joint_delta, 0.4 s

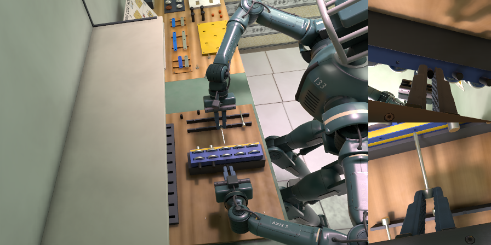R joints 114 10 -111 89 -55 57 147, 432 80 94, -6 34 -94, 98 18 0, 13. L joints 78 87 -93 105 -20 58 -94, 401 269 88, 16 -92 -35, 98 18 0, 9. Torso joints 249. Base. Camera 397 777 969, 15 -62 -77, -99 -11 -11

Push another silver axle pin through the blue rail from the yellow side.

R496494496498495492507487 L496500498500507499492499
